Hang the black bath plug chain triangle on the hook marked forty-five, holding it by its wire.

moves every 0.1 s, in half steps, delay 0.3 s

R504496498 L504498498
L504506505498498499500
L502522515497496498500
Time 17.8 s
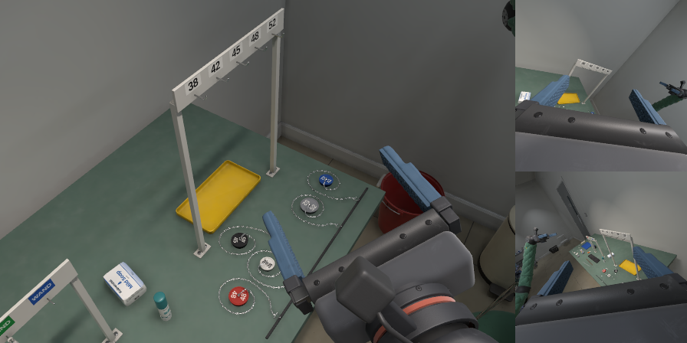C547 R613561474410518461464515592110e698655555 L515574316470509595587462532110e616652220

L502542532490490496500
L502562543485484493500
L502574553481480493500
L499582558479478492500
L499584558477476491500
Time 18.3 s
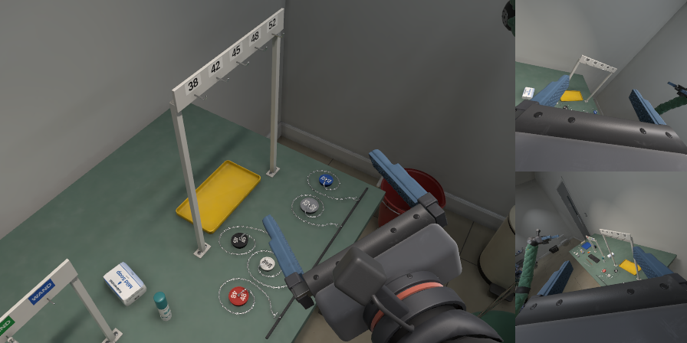C547 R613561474410519461464515592110e698655555 L514583322463517591583462540110e618652218

L501586559477474491500
L500588561477474491500
R504498498 L500586561477476491500
L499584558477476491500
L501584559477474491491
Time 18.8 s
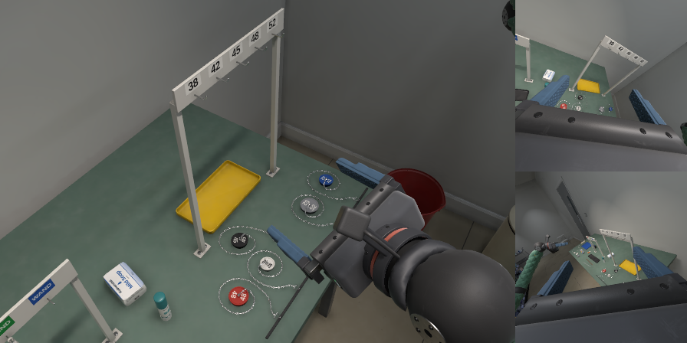C547 R613561474410519461464515592110e698655555 L514607339446538575568467565110e620644215

L501582559477474491500
L499584558479476492488
L500584561479476492500
L499584558479476492490
L500582557485478493500
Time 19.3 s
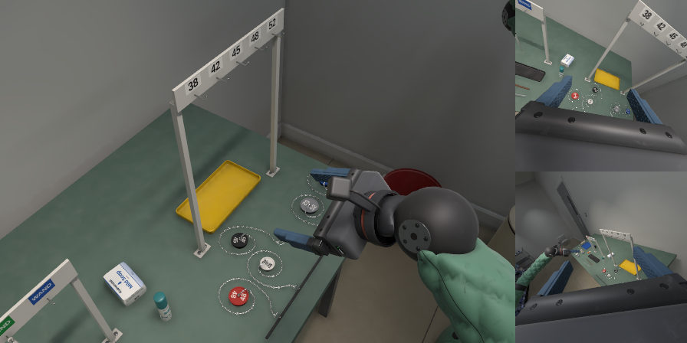C547 R613561474410519461464515592110e698655555 L513631356435556552548477585090e612637224

L500586557493482496490
L501586555498488492500e463532560
Re500502500 L500586554500492488490
L500586554495494481500
L501584555492496471490
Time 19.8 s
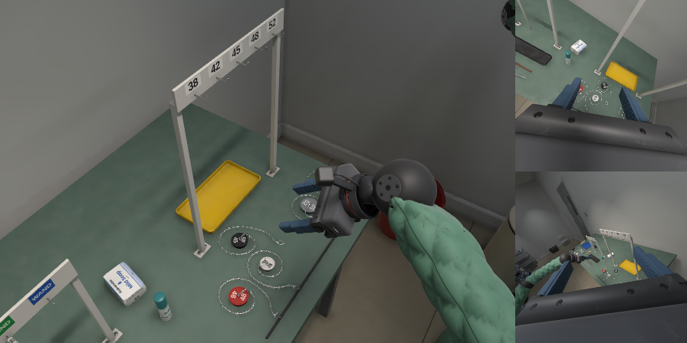C547 R613562474410519461464515592110e697655555 L512656372432565533531484594070e602641240

L502588553489496468500
L499582551488496467490
L499582547486498466500
L501584545486498466490
L501582545485496467500
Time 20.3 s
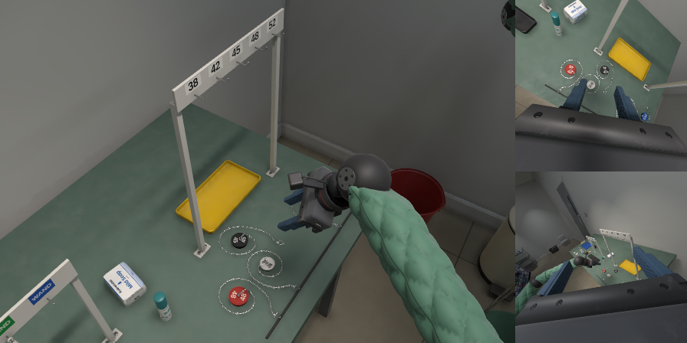C547 R613562474410519461464515592110e698655555 L511680387449583524522485596040e593647260

L501586545485496467494
L502584543487496468500
L503586542485496467500
L502582539487498468500
R504496498 L501572533488498474500
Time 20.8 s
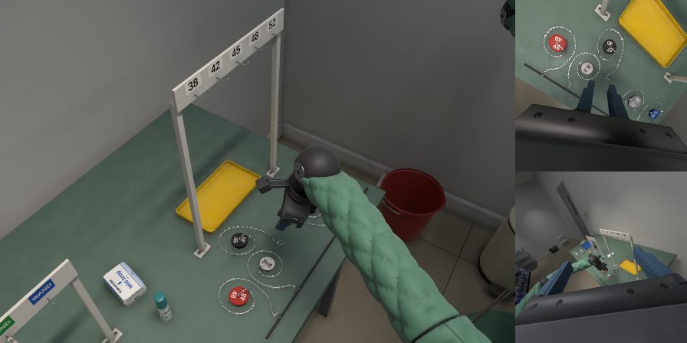C547 R613562474410519461464515592110e698655555 L511704399478597511516493598024e587653284

L500554523492496483500
L502536515495498490500
L503520507
L503504502498500499500
L501496498
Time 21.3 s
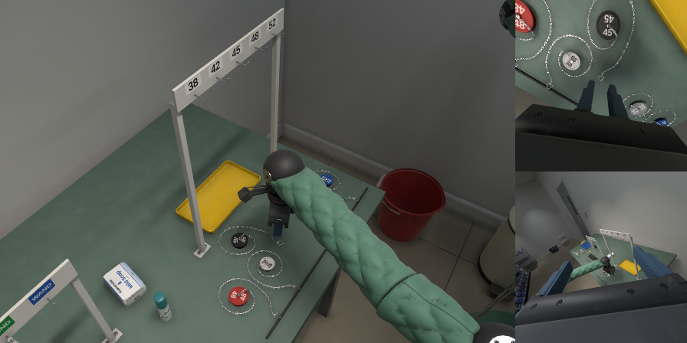C547 R613562474410519461464515592110e697654555 L510723408500600500513500599024e586660305

hold
hold
hold
hold
L505494496
hold
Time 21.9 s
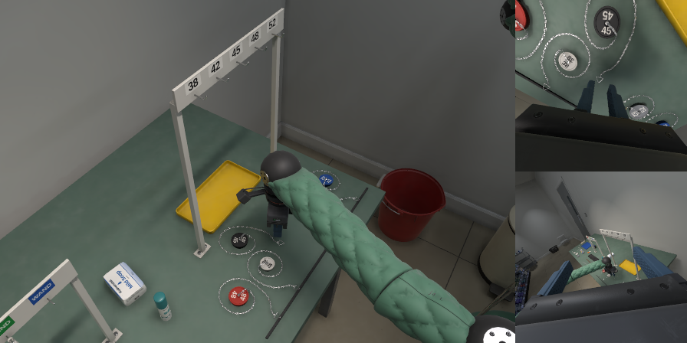C547 R613562474410519461464515592110e697654555 L510724408500600500513500599024e586661307

L504494498
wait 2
L504514498
L504530498
L504544498502502501500
L504546498
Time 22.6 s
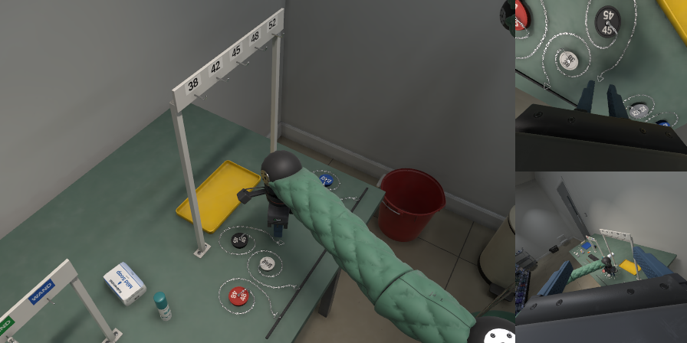C547 R613562474410519461464515592110e697654555 L511723408500600500513500599024e587661306

L504538498
L503522499500500500500
L503514499
L504512498
hold
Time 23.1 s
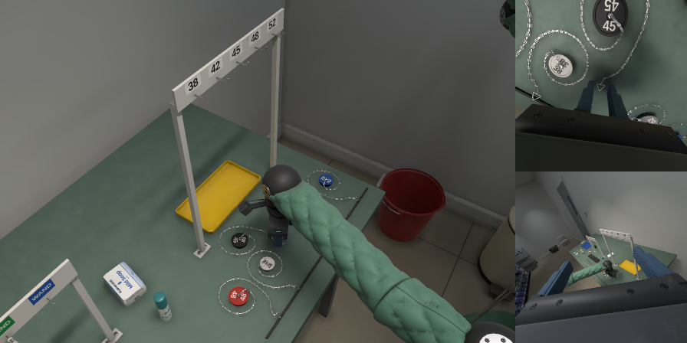C547 R613562474410519461464515592110e697654555 L511735408500600500514500599024e588667307

L503500499
hold
hold
L503498499500500500497
hold
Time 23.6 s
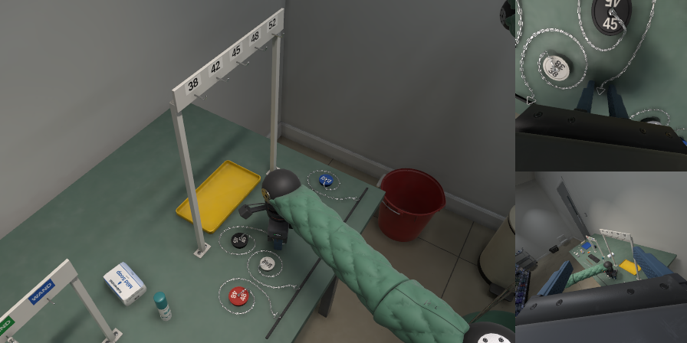C547 R613561474410519461464515592110e697654555 L511737408500600500514500599024e588668307

L503498499500500500497
hold
L503498499500500500497
hold
L503498499500500500497
hold
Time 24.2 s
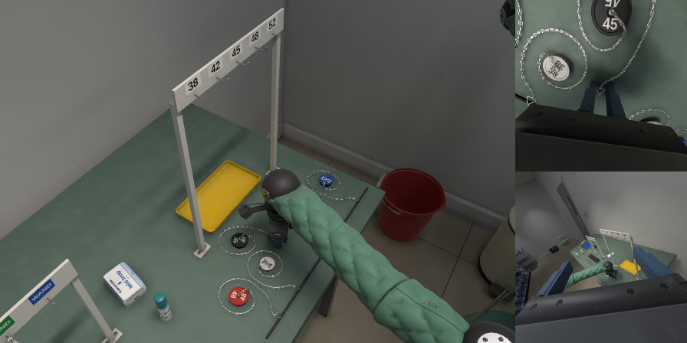C547 R613562474410519461464515592110e697654555 L511737408500600500514500599016e588668307

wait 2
L502486497
L502470497
L499448497502494504500
L497428498506488509500
L490408496512484515500
L489396495516482519500
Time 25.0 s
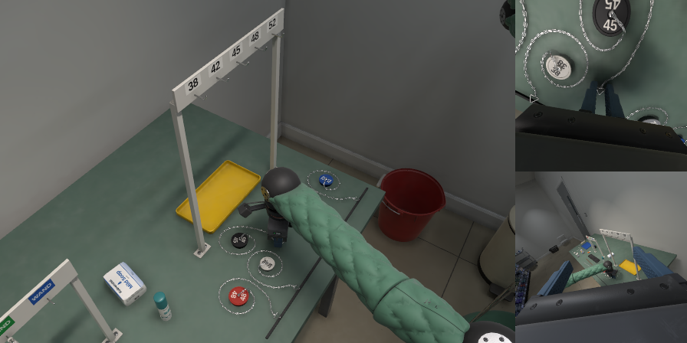C547 R613562474410519461464515592110e697654555 L511734408500600500513500599016e587665306

L483390494519480523500e499470460
L478390494521480523500
L473392495522482521500
L470392496522482521500
L471396494522482521500
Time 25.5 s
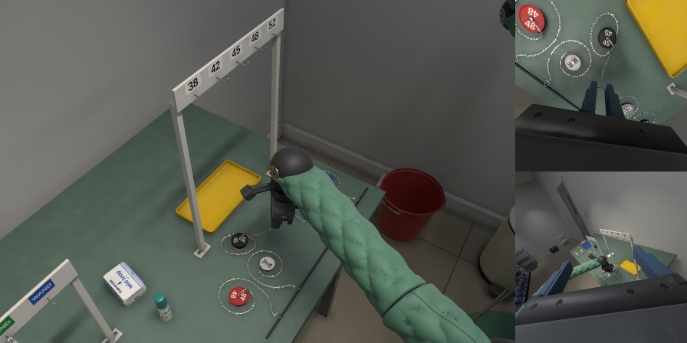C547 R613561474410518461464515592110e697654555 L507708407483598512498487599016e586655293

L470392491522484521500
L470390491523484519500
L471392494525484520500
L472392492525484520500
L476394493526486518500
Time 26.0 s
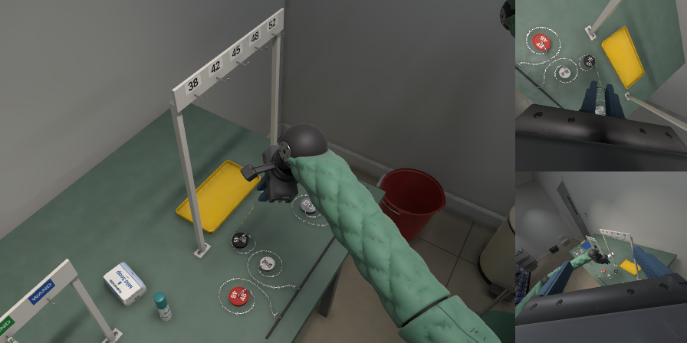C547 R613561474410519461464515592110e697655555 L498679405462588527486465593016e587647283

L482396496527486517500
L484392495529486518500
L490392496530486516500
L497394498531484514500
L505402503529484506500
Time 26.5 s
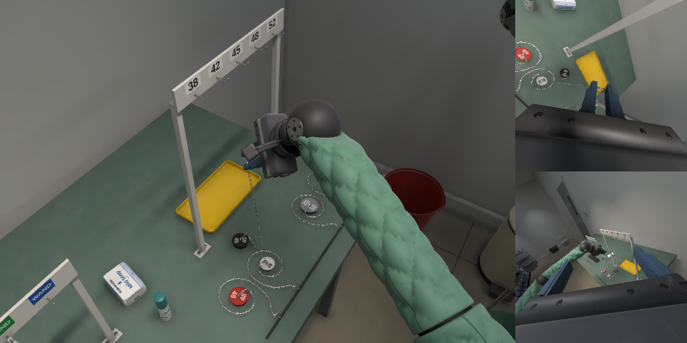C547 R613561474410519461464515592110e698655555 L491651404444572540481441579016e588642277

L511410509527482498500
L517422518526482492500
L520436524525482487500
L522446525524480484500
L520456524524480484500
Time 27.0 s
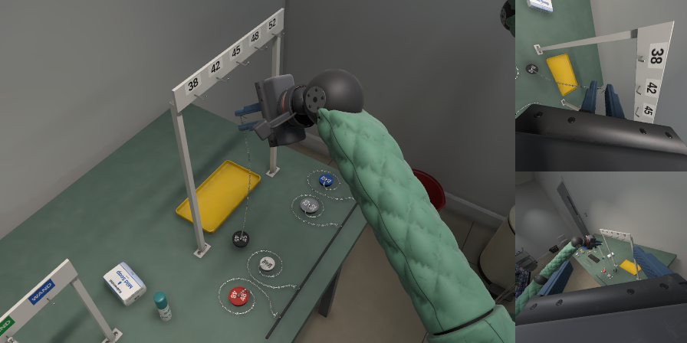C547 R613561474410519461464515592110e698655555 L491625405433557548474422557016e588639278

L521464527524480484500
L518470528524480484500
L513478532524480484500
L510484534524480484500
L506488536524480484500
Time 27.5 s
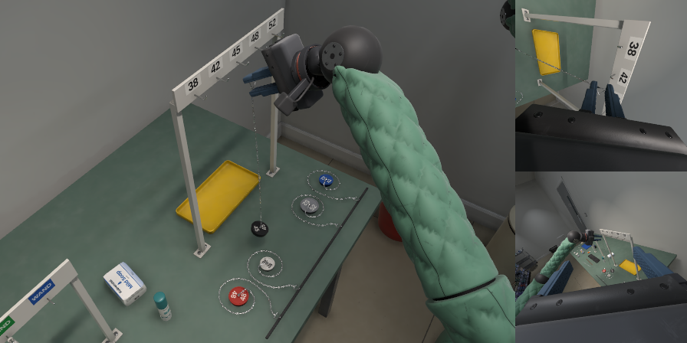C547 R613562474410519461464515592110e697655555 L496614413433556548453417532016e586637286

L506490536524480484500
L507494530524480484500
L506496525523482486500
L506496518519486488500
L505496508514488492500
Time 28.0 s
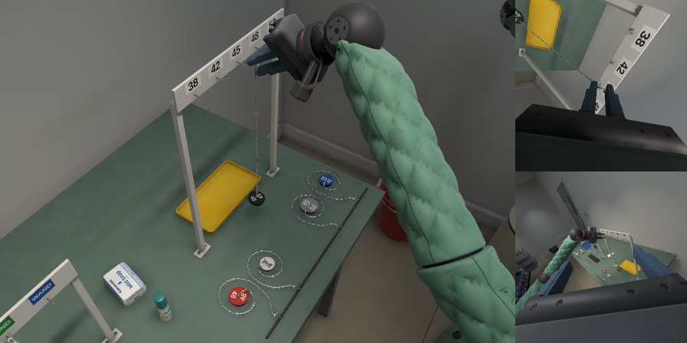C547 R613562474410519461464515592110e697654555 L497611423433557548437423503016e585639297

L504496500
L504496500501498498500
hold
hold
hold
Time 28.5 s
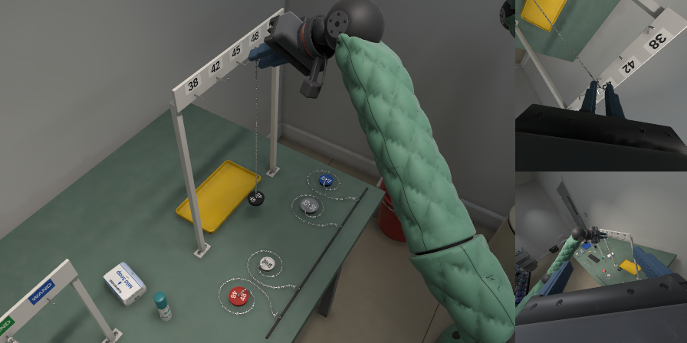C547 R613562474410519461464515592110e697654555 L497611426432556548431429486016e585641301

hold
hold
hold
hold
hold
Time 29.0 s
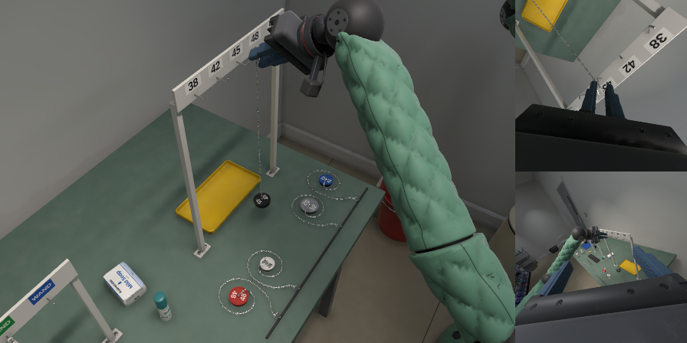C547 R613562474410519461464515592110e697654555 L497611426433557548431429487016e585641301

hold
hold
hold
hold
hold
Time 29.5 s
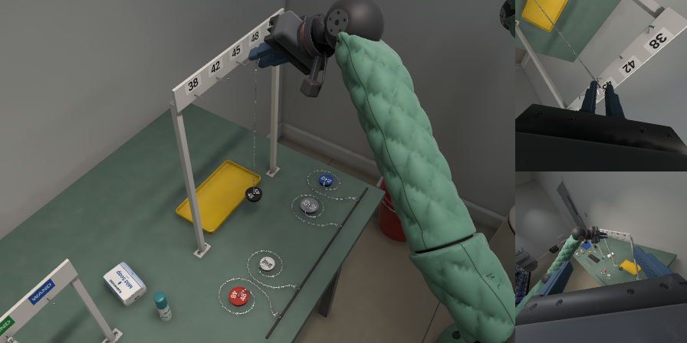C547 R613562474410519461464515592110e697654555 L497611426433557548431429487016e585641301

hold
hold
hold
hold
hold
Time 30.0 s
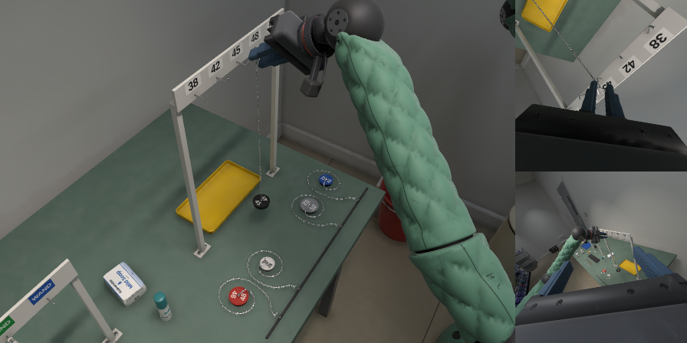C547 R613562474410519461464515592110e697654555 L497611426433557548431429487016e585641301

hold
hold
hold
hold
hold
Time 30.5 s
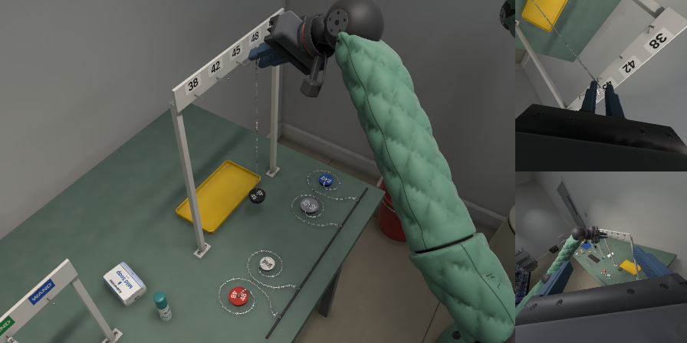C547 R613562474410519461464515592110e697654555 L497611426433557548431429487016e585641301

hold
hold
hold
hold
hold
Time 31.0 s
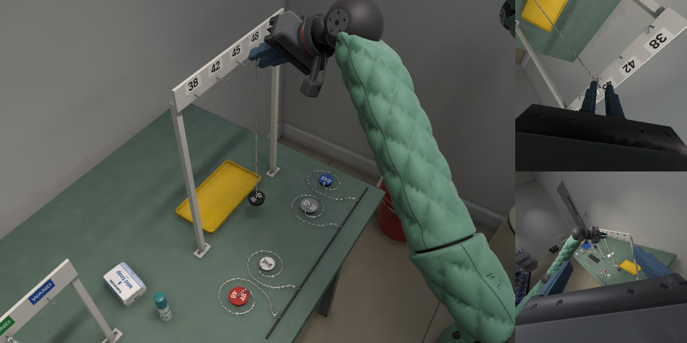C547 R613562474410519461464515592110e697654555 L497611426433557548431429487016e585641301

hold
hold
hold
hold
hold
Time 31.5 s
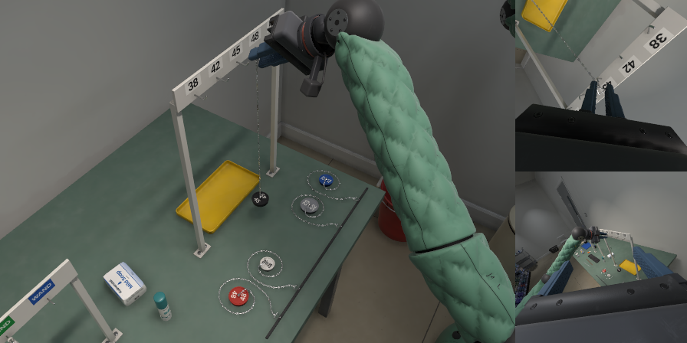C547 R613562474410519461464515592110e697654555 L497611426433557548431429487016e585641301

hold
hold
hold
hold
hold
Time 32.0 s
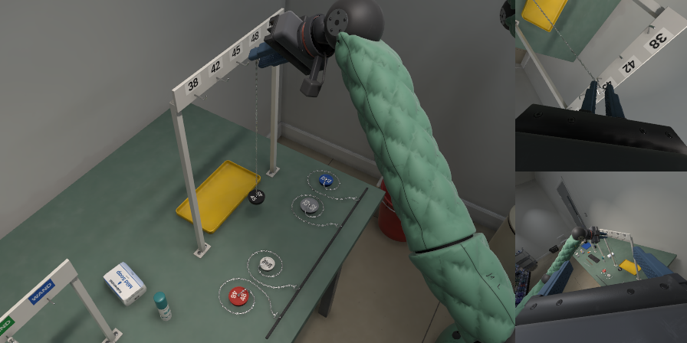C547 R613562474410519461464515592110e697654555 L497611426433557548431429487016e585641301

hold
hold
hold
hold
hold
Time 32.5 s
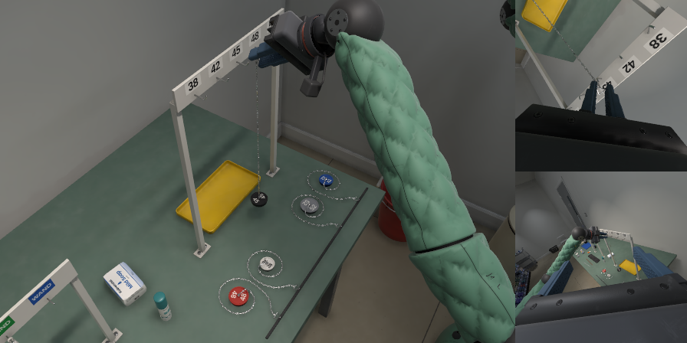C547 R613562474410519461464515592110e697654555 L497611426433557548431429487016e585641301

hold
hold
hold
hold
hold
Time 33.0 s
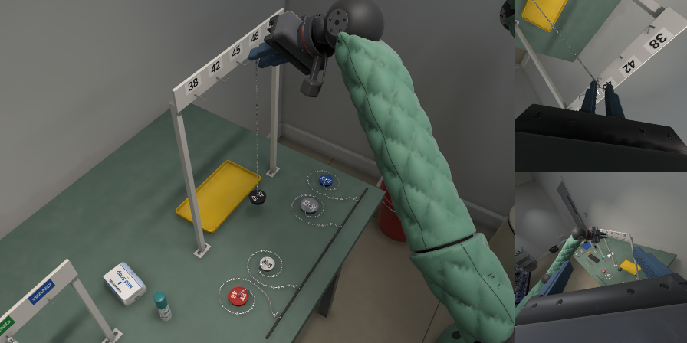C547 R613562474410519461464515592110e697654555 L497611426433557548431429487016e585641301

hold
hold
hold
hold
hold
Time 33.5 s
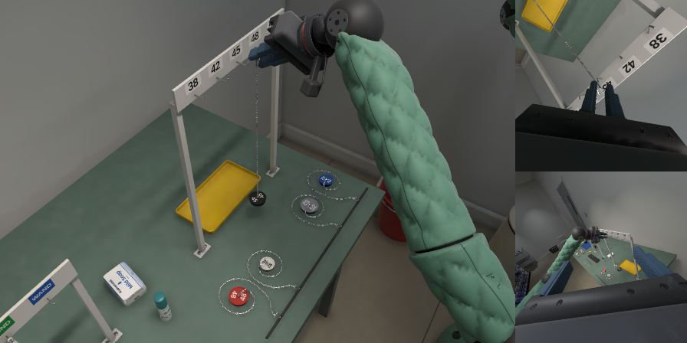C547 R613562474410519461464515592110e697654555 L497611426433557548431429487016e585641301

hold
hold
hold
hold
hold
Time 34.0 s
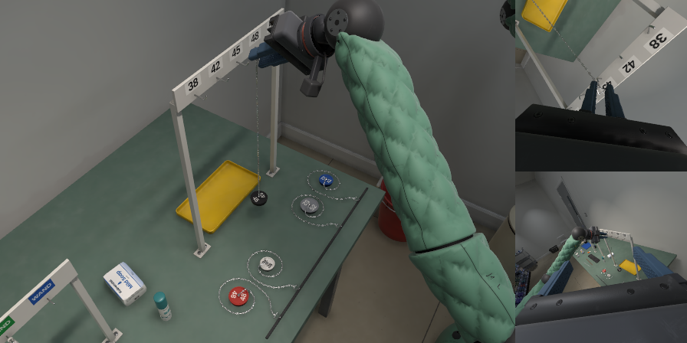C547 R613562474410519461464515592110e697654555 L497611426433557548431429487016e585641301

hold
hold
hold
hold
hold
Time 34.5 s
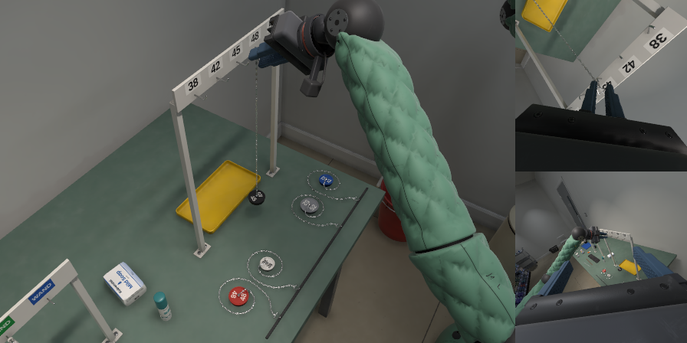C547 R613562474410519461464515592110e697654555 L497611426433557548431429487016e585641301

hold
hold
hold
hold
hold
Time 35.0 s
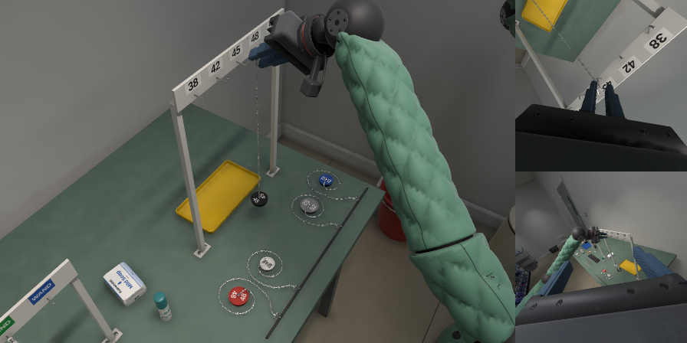C547 R613562474410519461464515592110e697654555 L497611426433557548431429487016e585641301

hold
hold
hold
hold
hold
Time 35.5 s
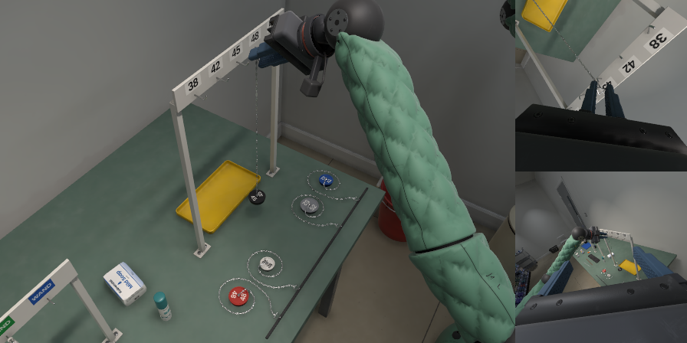C547 R613562474410519461464515592110e697654555 L497611426433557548431429487016e585641301

hold
hold
hold
hold
hold
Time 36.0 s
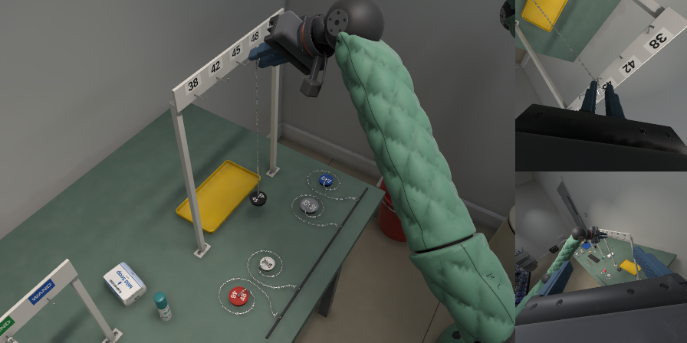C547 R613562474410519461464515592110e697654555 L497611426433557548431429487016e585641301

hold
hold
hold
hold
L496506502
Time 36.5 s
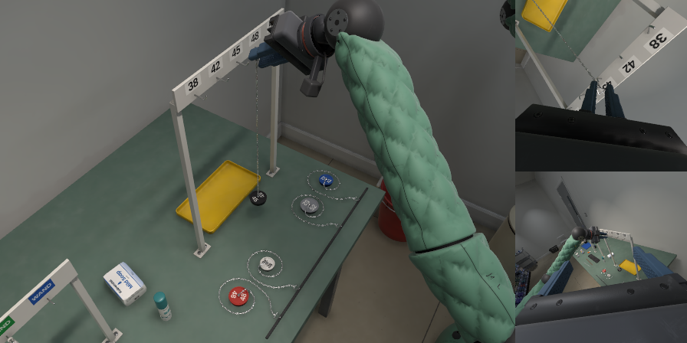C547 R613562474410519461464515592110e697654555 L497611426433557548431429487016e585641301

L489514507
L488516509
L489514507
L492510505
L496506502
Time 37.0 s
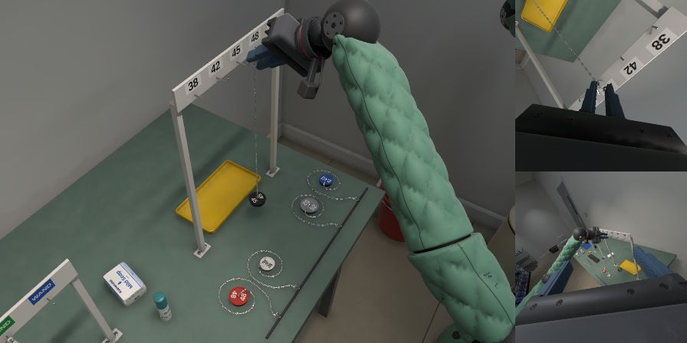C547 R613562474410519461464515592110e697654555 L495613427433557548431429487016e585642303

L497504501
L497504501
L499506502
L499506502
L496502502
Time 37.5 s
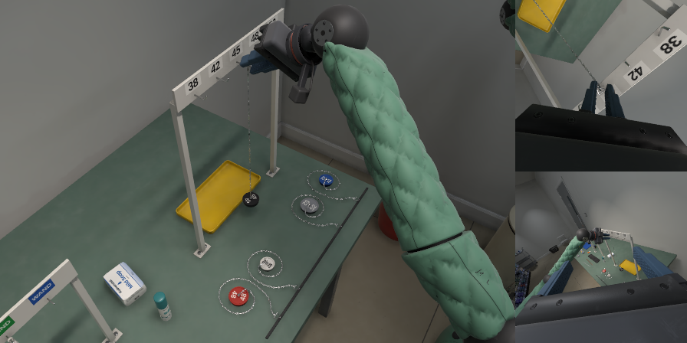C547 R613561474410519461464515592110e697654555 L493617429433557548431429487016e585644305

L494500501
hold
hold
hold
hold
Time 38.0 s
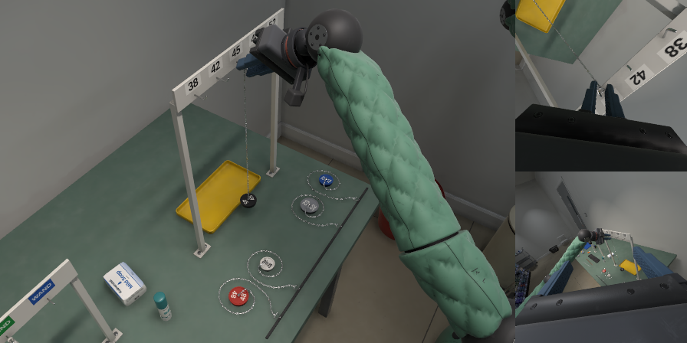C547 R613562474410519461464515592110e697654555 L491619430433557548431429487016e585644306

hold
hold
hold
hold
hold
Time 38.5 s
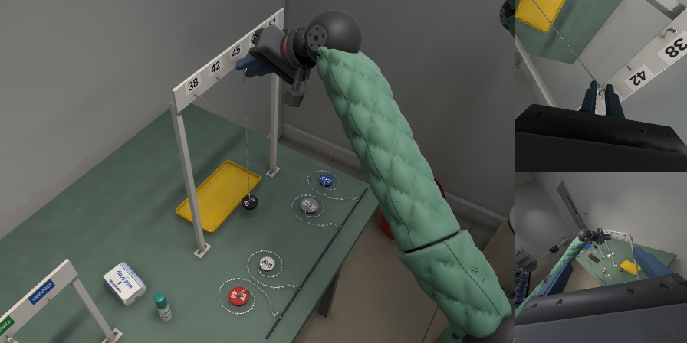C547 R613562474410519461464515592110e697654555 L491619430433557548431429487016e585644306

hold
hold
hold
hold
hold
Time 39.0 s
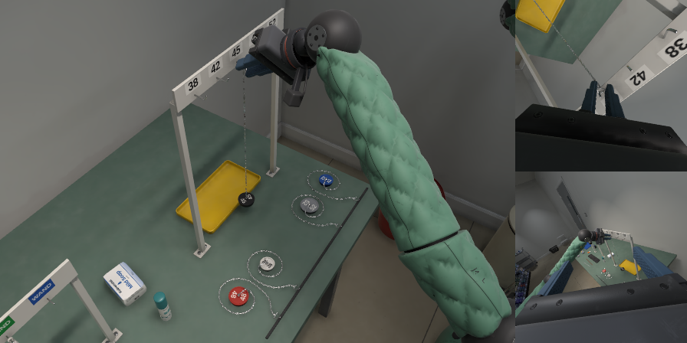C547 R613562474410519461464515592110e697654555 L491619430433557548431429487016e585644306

hold
hold
L504496498502500501511
hold
L504496498500500500500
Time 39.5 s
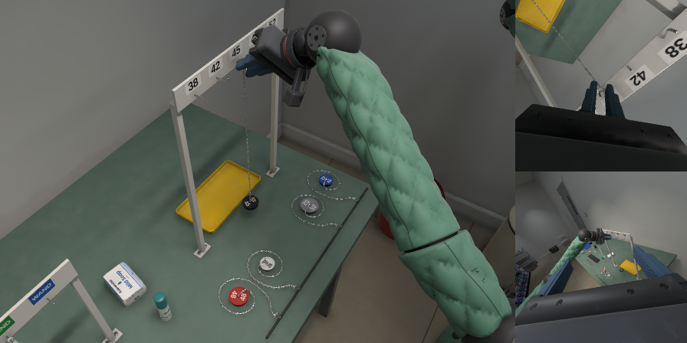C547 R613562474410519461464515592110e697654555 L491619430433557548431429487016e585644306

L503496499
hold
L511490493
L525478482500500500533
L541464471e500488481
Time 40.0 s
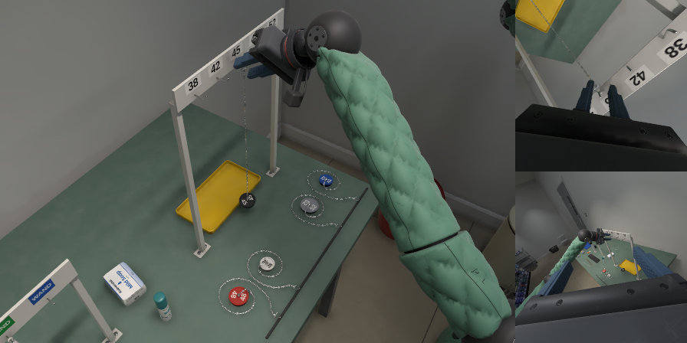C547 R613562474410519461464515592110e697654555 L491619430433556548431429486027e585644306

L554454463e502486466
L557452460
L553456464
L543462472
L530474478
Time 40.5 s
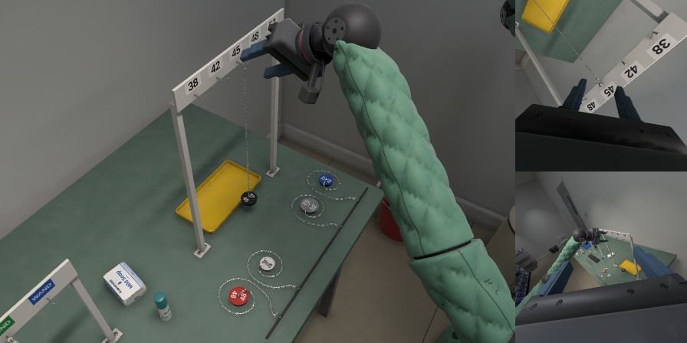C547 R613562474410519461464515592110e697655555 L500611423432556548431429486060e585642296

L516484489
L509492496
hold
hold
hold
